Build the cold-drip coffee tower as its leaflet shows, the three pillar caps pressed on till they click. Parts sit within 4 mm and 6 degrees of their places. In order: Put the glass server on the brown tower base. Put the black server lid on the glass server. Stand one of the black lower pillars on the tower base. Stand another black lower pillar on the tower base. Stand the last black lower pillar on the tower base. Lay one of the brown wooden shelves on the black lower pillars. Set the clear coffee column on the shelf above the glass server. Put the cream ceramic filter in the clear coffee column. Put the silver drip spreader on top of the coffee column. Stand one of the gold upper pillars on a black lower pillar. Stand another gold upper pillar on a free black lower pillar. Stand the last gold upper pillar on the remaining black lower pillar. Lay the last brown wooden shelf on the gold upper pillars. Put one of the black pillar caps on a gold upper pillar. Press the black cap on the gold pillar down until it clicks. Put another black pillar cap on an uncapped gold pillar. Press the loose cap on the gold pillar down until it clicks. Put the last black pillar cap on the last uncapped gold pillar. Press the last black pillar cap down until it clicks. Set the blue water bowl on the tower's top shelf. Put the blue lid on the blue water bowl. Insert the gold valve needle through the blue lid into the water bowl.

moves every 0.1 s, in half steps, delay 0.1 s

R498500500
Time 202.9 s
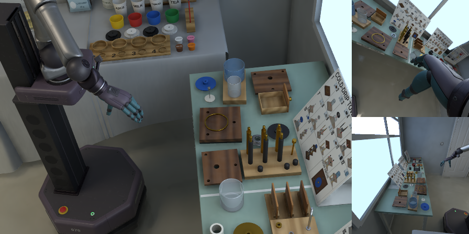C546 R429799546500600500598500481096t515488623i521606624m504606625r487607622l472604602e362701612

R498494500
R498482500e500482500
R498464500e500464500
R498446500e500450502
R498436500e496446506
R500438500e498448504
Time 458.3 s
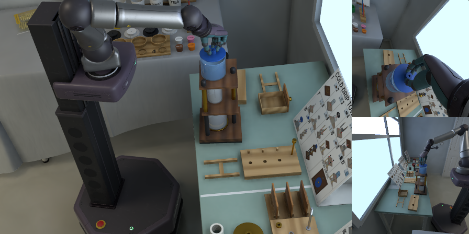C546 R509775594500600500565500576015t515531624i524561625m506563625r490542556l478542551e412696549

R498516501
hold
hold
hold
R498502501
R498504501t501508498i499495499m500495498r500501500
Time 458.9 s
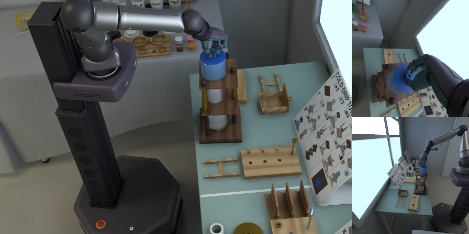C546 R509777594500600500565500576015t515531624i524561625m506563625r490542556l478542551e413696548

Rt500503499i500498499m500498499
Rt500499500i500501500m500501500r500499500
Rt500497500i500503500m500503500r500499500
Rt500496500i500505500m500505500
Rt500495500i499507500m500506500r500499504l500499504
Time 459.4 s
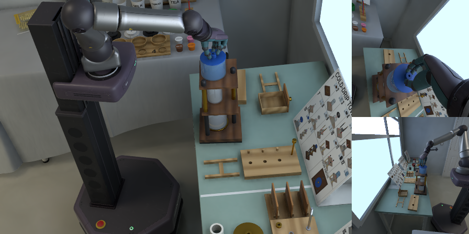C546 R509778594500600500565500576022t515528624i525564626m506566625r490542556l478542551e413696548

Rt500497500m500503500l500499503
Ri499503500r500499507l501498506
Rl500500503
Rr500500504l500500503
Rl500500502
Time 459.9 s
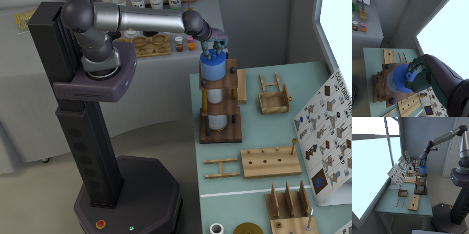C546 R509777594500600500565500576029t515525624i523569625m506569625r490541564l478540557e413696548

Rr500500502
hold
Rl501500501
hold
R499488498t500498500i500502500m500502500
R504466494500502500500l500499501
R518450485500504500500t500501500i500499500m500499500
R539448473500508500500
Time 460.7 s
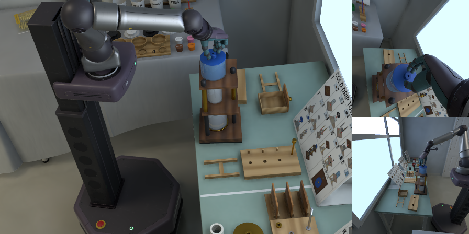C546 R509776594500600500566500575032t515524624i523570625m506570626r490540566l479539559e413696549

R562466459500510500500
R579492449500514500500
R587526441500516500500
R589554441500518500500
R586576442500518500500
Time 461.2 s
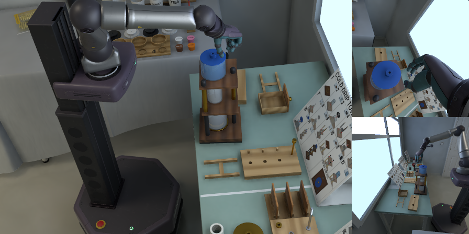C546 R522770585500600500572500570028t515526624i523568625m506568625r490540566l479539560e421698548

R582588445499520498500
R579596447497520499500
R575598448497518499500
R576600450499518498500
R576600450499518498500
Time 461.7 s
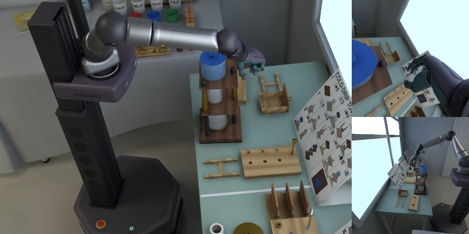C546 R542791572499600500581501558028t515526624i523568625m506568625r490540566l479539560e441711542

R576600450499518498500
R576600450497518499500
R576600450499518498500
R576600450499520498500
R577600447499520498500
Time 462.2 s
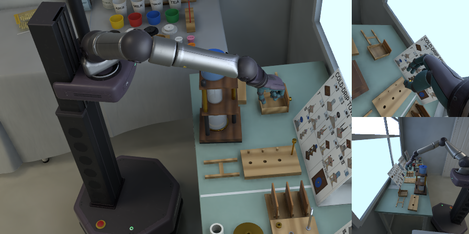C546 R559812561499600501588500547028t515526624i523568625m506568625r490540566l479539560e457728541

R577600447497518499500
R572598451497518499500
R565594456499516498500
R551582465499514498500
R532568478
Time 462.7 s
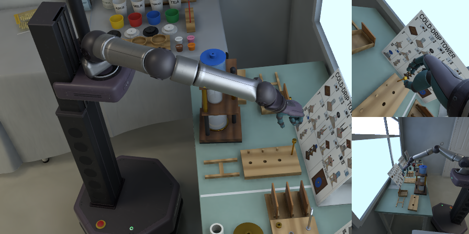C546 R575833550499600500593501535028t515526624i523568625m506568625r490540566l479539560e470749545

R515548488
R505526496
hold
hold
hold
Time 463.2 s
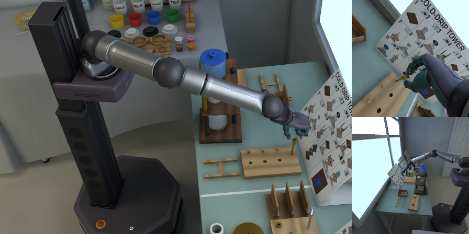C546 R578841548500600500594500533028t515526624i523568625m506568625r490540566l479539560e473755547

hold
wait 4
R498516501
R500532500
R500540500
R500534500
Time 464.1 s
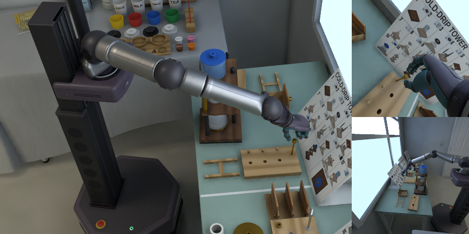C546 R579846548500600500594500533028t515526624i523568625m506568625r490540566l479539560e474759547

R498522501
hold
hold
Rt500504500i500495500m500495500
hold
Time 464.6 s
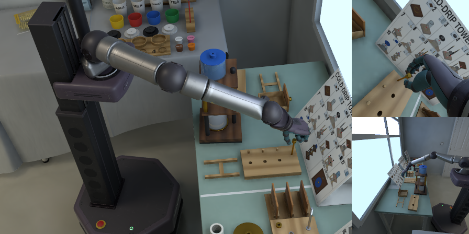C546 R579849548500600500594500533026t515526624i523567626m506567626r490540566l479539560e474761547

Rt500504500i500495500m500495500
Rt500504500i500494500m500495500
Rt500504500i500495500m500495500
Rt500504500i500494500m500494500
Rt500504500i500494500m500494500
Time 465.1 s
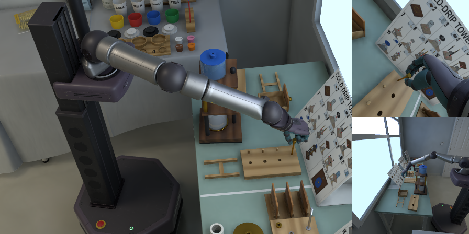C546 R579849548500600500594500533012t515532624i524559626m506559626r490540566l479539560e474761547

Rt500499500i500494500m500497500
Rt500504499i500498499m500498499
Rt500507498m500498498r500500498l500501498
Rr500500497l501500497
Rt501508498i499497499m500497499l501500497
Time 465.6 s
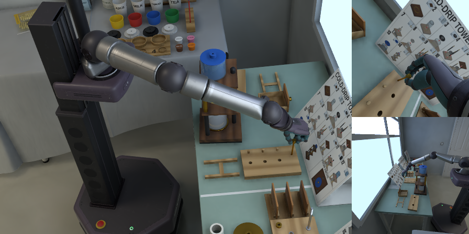C546 R579849548500600500594500533009t515533624i524557626m506557626r490540564l479539558e474761547

Rm500496499r500500497l501500497
Ri499496499
hold
Rr499501498l500501499
hold
R498490501
R498476501e494492496
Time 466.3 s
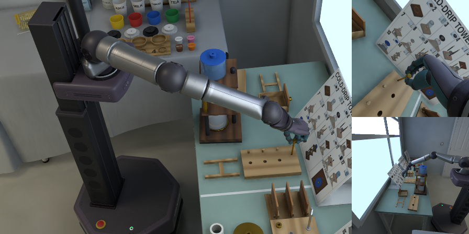C546 R579849548500600500594500533009t515533624i524557626m506557626r490541560l479540555e474761547

R498460501
R498450501
R491438505
R481428511500496500500
R463412522500490500500
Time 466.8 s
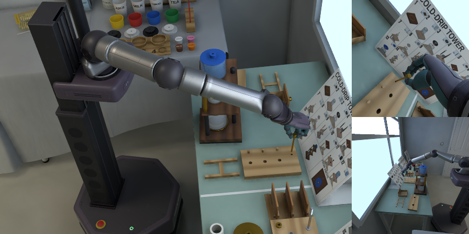C546 R578838549500600500594500534009t515533624i524557626m506557626r490541560l479540554e471753545

R448402533500484500500
R436396542500480500500
R431394546500480500500
R429394546500478500500
R428394547500478500500
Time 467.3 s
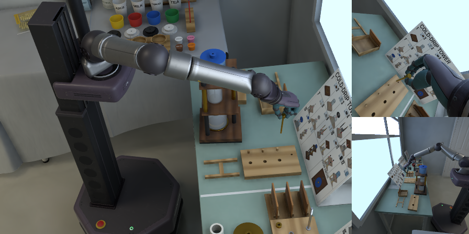C546 R567819556500600500590500544009t515533624i524557626m506557626r490541560l479540554e463736542

R428394547501478502500
R428392547503478501500
R428392547503478501500e436436499
R428392547501478502500e435440502
R428394547501478502500
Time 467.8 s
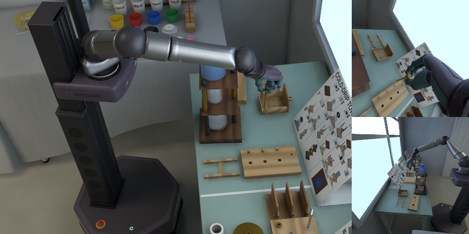C546 R550794566500600500581500559009t515533624i524557626m506557626r490541560l479540554e446716541

R429394546501478502500
R429394546500478500500
R429392546500478500500
R428392547503478501500
R428392547503478501500
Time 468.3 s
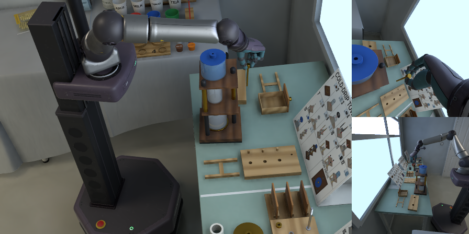C546 R535772576501600499570500571009t515533624i524557626m506557626r490541560l479540554e432704545

R426394548503478501500
R424398550501478502500
R419410554501478502500
R416424555500478500500
R419444554500482500500e441478519
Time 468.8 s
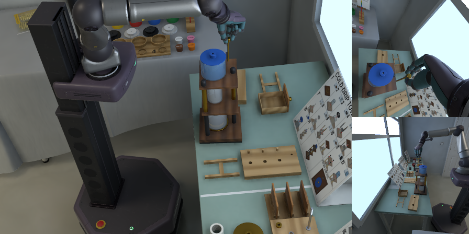C546 R519752587500600499558500581009t515533624i524557626m506557626r490541560l479540554e418695551

R429462546501484502500e452486513
R448486533503488501500
R467506520
R482516510
R491512503
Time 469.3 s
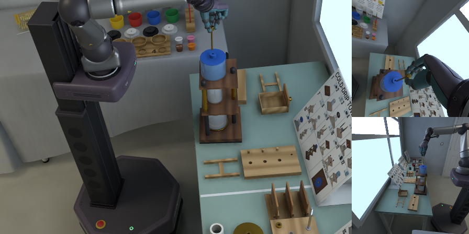C546 R509749594500600500552500586009t515533624i524557626m506557626r490541560l479540554e411693552

hold
hold
R498498501
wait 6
R503506503
R506512504
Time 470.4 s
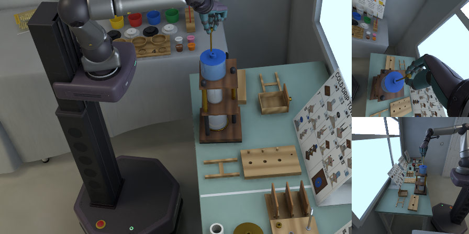C546 R509750594500600500552500586009t515533624i524557626m506557626r490541560l479540554e411693552

R506516504
R503518503
R498518501
R498516501
R496510501
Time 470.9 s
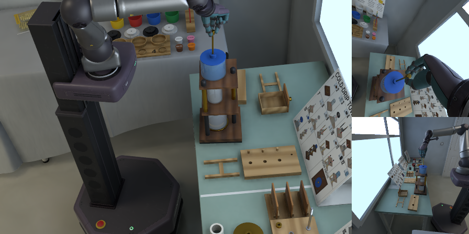C546 R510754595500600500552500586009t515533624i524557626m506557626r490541560l479540554e413694551

hold
hold
hold
R496518499499500498500
R495540498501500497500
R495558498502500495500
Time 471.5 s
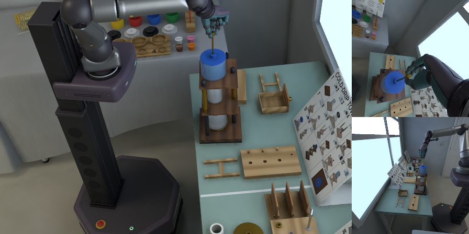C546 R510756595500600500552500586009t515533624i524557626m506557626r490541560l479540554e413695550

R493564498
R493564498502500495500
R493562498502500495500t501506499m500496498
R493552498
R494540500501500497500t501505499i499497499m500497498
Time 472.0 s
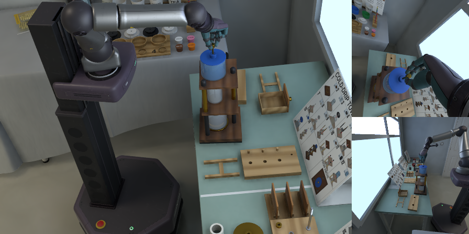C546 R509770594503600502551496586009t516533625i524556626m506557626r490541560l479540554e413699545

R496524499t500502500i500499500m500499500
Rt500499499i500501500m500502500
R496502501t500497500i500503500m500504501
Rt500495500i500505500m500505500
R496498501t499493500i500510500m500510500r500500502l500500502
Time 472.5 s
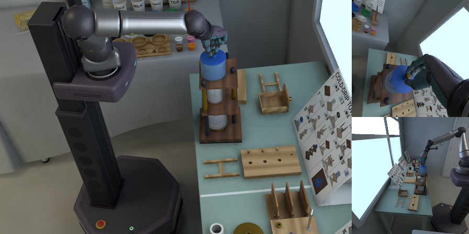C546 R509774594504600503551496586013t516531625i524559626m506559626r490541560l479540554e414700544

Rt499497500i500507500m500507499r500499504
Rm500504499r500499505
Rt500502500m500500499r500499503l500500502
Rm500499500r500500502
Rl500500502
